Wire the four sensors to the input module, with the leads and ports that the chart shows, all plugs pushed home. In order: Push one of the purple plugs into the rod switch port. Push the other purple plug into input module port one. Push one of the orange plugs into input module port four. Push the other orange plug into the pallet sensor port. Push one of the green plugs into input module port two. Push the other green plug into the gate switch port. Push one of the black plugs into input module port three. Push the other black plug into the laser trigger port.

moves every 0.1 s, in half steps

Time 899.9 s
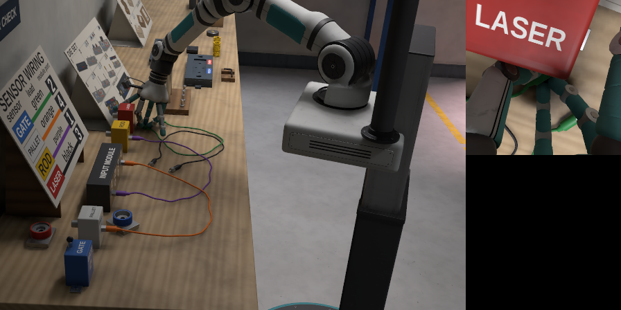C527 R442723725476596484558528577012t500484647i610465632m508511647r492511647l387463629e518599683

Rt500502499m499499499r501499499
Rt500507496i502499498m497496497r503496497l502501502
Rt500506497i501499499m498498498r503497498
Rt500501500i501500500m499499500r500499500l501500500
R502496499t500498501m500500501r499501501l499499499
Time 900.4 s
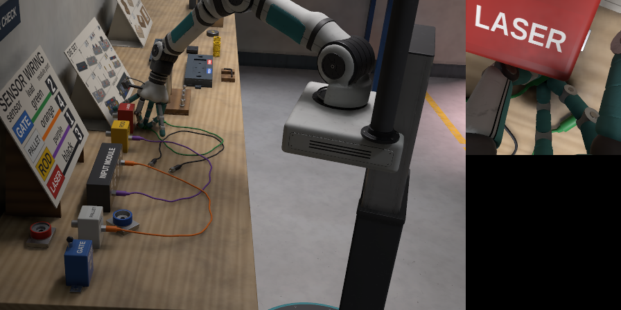C527 R442723725475596484558528577012t500485647i610464632m507510647r492511646l389464631e518599683

R502492499t500498501m501501501
R502484499t500498500m501501500r499501500
R502468499t500498500m501501500r498502500
R502454499t500496500i501499499m504506500r497504500
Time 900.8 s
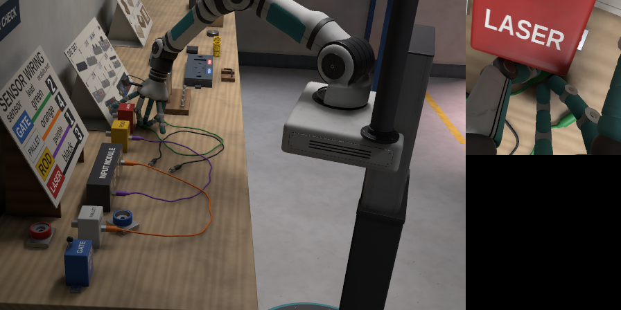C527 R442720725476596484558528577015t500482647i610465632m508511647r491512647l387463629e519596683

R502444499t500493499i502499498m506508499r495506500
R502442499t500495499
R502448499t500498500i502499498m503504500r497504500
R500456500
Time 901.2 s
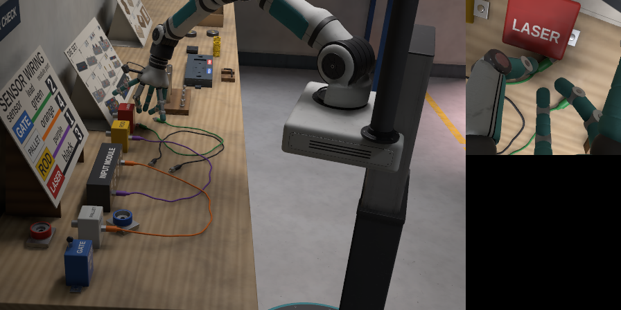C527 R442709725475596484558528577030t500476647i612464630m513518646r487518646l387463629e521589681

R502470499t500501500
R502482499
R502492499
hold
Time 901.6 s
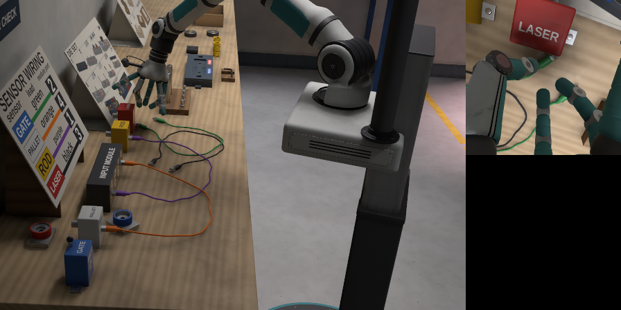C527 R442704725476596484558528577030t500477647i612464629m514519647r486519647l387463629e522587680

hold
R501510497501500497500
R501526497503500497500
R501550497507500495500
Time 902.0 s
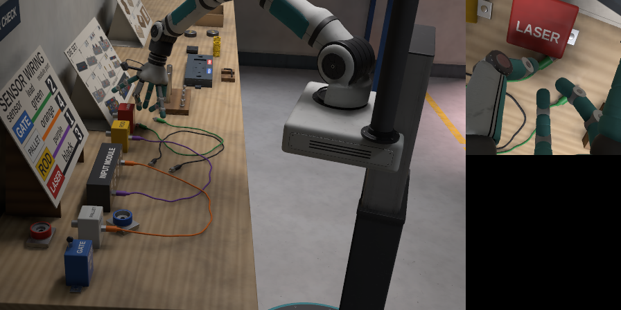C527 R442708725477596485558525577030t500477647i612464629m514519647r486519647l387463629e521589680

R501564497511500495500
R503562497
R503548497504500498500
R502532499
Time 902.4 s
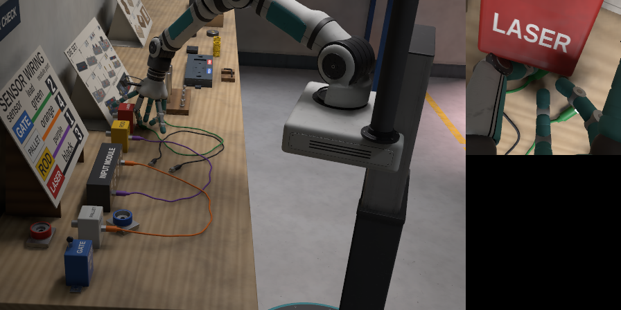C527 R443721725480597489559521578030t500478646i612464629m514519647r486519647l387463629e518595681

R500520500t500501500m499498500r501499500
R500510500t500505500m497496500r503496500
R499502498m497496500
R499502498t500505500m496495499r503497500
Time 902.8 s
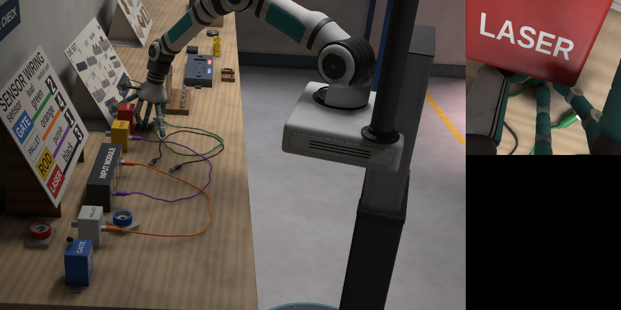C527 R442723725479597490559521578021t500482646i612464629m511516647r489515646l387463629e517597681

Rt500505500m496495499r503497500
Rt500505500m497496500r502497501
Rt500499500m497496500r502497501
Rm497496500r499500500
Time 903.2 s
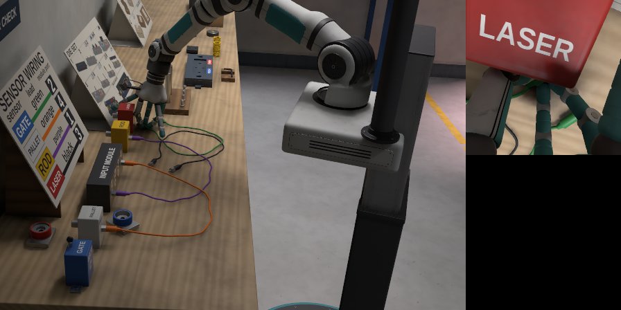C527 R442723725479597490559520578014t500484647i613463629m508511647r491512647l387463629e517598681

Rt500507496m497496497r502496497l500501500
Ri497501503m499498498r502497498l502501501
Ri496501504l502501502
R504498498t500506498i495502504l504501503
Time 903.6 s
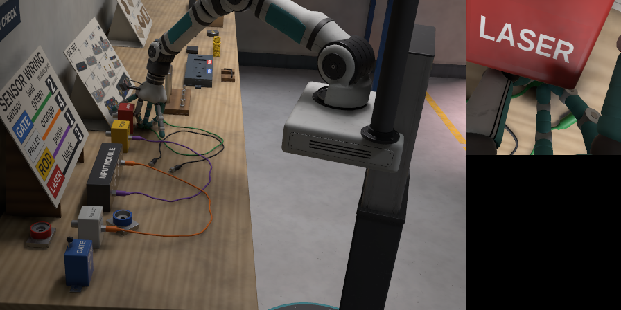C527 R442723725479597490559521578011t500486646i610464631m507511646r492512646l389464631e517598681

R504486498m499497498r501496498l504501503
R502468499m499496498l504501503
R500436500501498502500i499500501r501496498
R502412499501496502500t500504498i499500501m498495498r502495498l501501501
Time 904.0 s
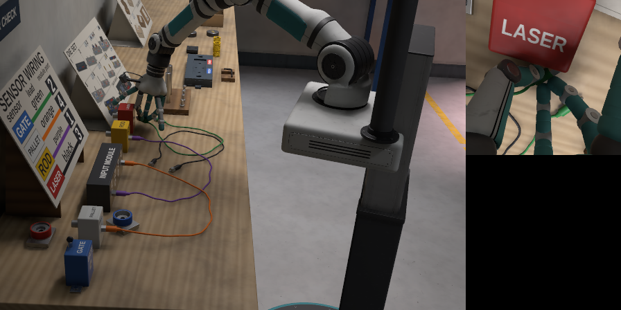C527 R442714725479597490558521579010t500488646i607465634m507511646r492511646l393465634e518593680

R502396499500494504500t500505497i498500502m498495497r502495497l502501502
R503390497498490505500t500506497i497501502m497494497r503494497
R504390483499488507500t500507496m496494496r503494496l502501502
R508398462499488507500t500508496i498501502m496493496r504493496l502501502
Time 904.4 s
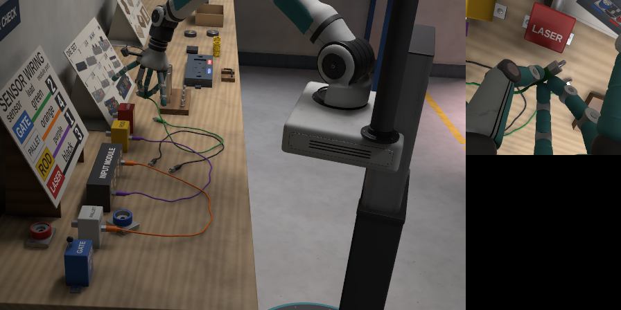C527 R443691723475596488551523583009t500488646i604466636m507510646r492511646l395466636e524579676

R511422433499486509500i498501501m496492495r504492495l502501502
R513450408499484509500t500509495i498501502r505491494l502501502
R516476394498484510500t500509495i498501502m495491494l501500501
R516492389496484510500t500510494i498500501m494490493r506490493l500500499
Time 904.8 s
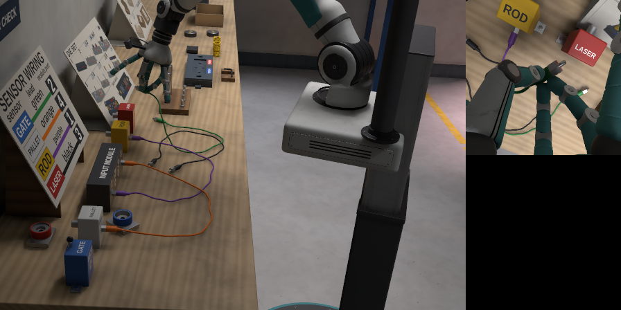C527 R445682703470594484540527588009t500489645i603467638m507510646r493511646l396467637e530564666

R516498389496484510500t500511494r506489493l498499498
R516498389496482510500i499500500m493489492r506488492
R519498390496482510500t500512493i499501501m493488492r507488492
R519500390496482510500t500513492i498501501m493487491r507487491l497499497
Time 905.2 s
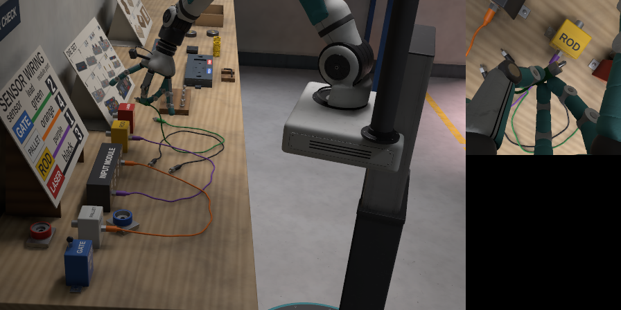C527 R448682679465591478526532591008t500489645i601467639m507511646r493511646l398467639e534556656

R517500391496482510500
R516500389496482510500t500514492i497501502m492486491r508486490l497499498
R515500390494482511500t500514491m492486490r509485489l497499498
R513504391494484511500t500515491i498501502m491485489r509484489
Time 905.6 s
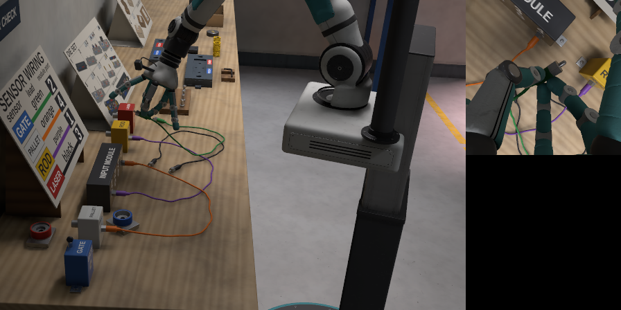C527 R451683655461587471511536593008t500490645i598468641m507511646r493511646l397467638e537551648

R509512392493484509500t500515490i498501501m491484488r509483488
R505518392495484509500
R499528394495484509500t500516489i498500501m490483487r510482486l501500501
R494538398495486509500t500516489i498500501m489482486r511481485
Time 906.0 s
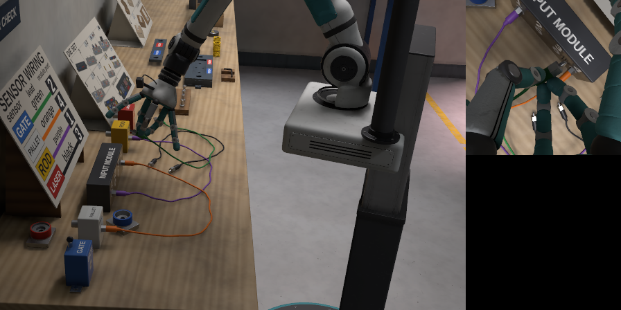C527 R451688631460584464498539592007t500490644i596469642m506511646r493511646l397467638e535551641

R489552407494488507500
R488564418494488507500t500517489i498501501m489481485r512480484l501500501
R485576450494490507500i498501501m488480484r512479483
R487582479496492506500t500518488i497501502m488479483
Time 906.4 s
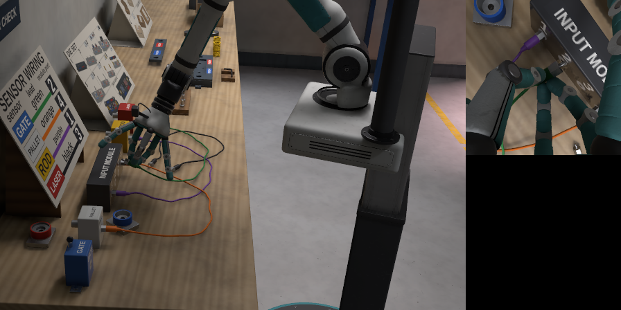C527 R448702616459581458489542590007t500491644i593470643m506511646r493511646l399467639e523560636

R490578498r513478482l501501501
R492566501t500519487i497501501m487478482r513478481
R494552502
R496540502
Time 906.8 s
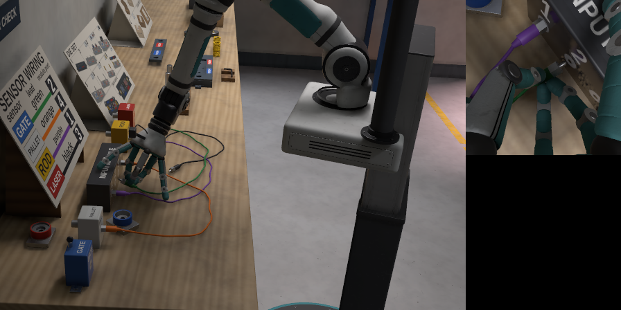C527 R446716616459580457488542590007t500491644i590471644m506511646r493511646l400468640e512571638

R497526503t500522483i499500501m487480483r513481484l501500500
R501516502
R503510501
R500508500l505503503
